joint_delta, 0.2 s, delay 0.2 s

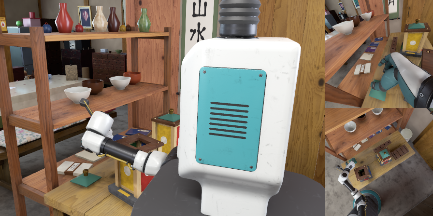R joints 19 9 83 -39 -70 121, 568 -422 201, 72 -15 -68, -20 -98 0, 38, tips 15 10 125, 15 83 126, 6 44 74, -10 40 66, -21 39 59. Torso joints 450. Base. Camera -52 510 640, 31 -91 -27, -95 -33 1

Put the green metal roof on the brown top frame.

R501488313421647642501t500500500i500500500m501500500r500500500l500500500 B500500500
